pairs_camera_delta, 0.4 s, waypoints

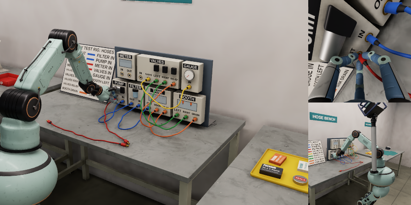R -243 -22 2017, 47 29 83, -34 93 -14, 13, tips 0 -12 147, 14 7 147, -13 8 146. Base. Camera 748, 1 -94 -35

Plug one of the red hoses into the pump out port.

position x=+0 y=-1 z=+0 rotation rx=+0.2 ry=+0.1 rz=-0.1 grip=+5 thumb thumb_x=+0 thumb_y=-3 thumb_z=+0 index index_x=+2 index_y=+1 index_z=+0 middle middle_x=-2 middle_y=+1 middle_z=+0
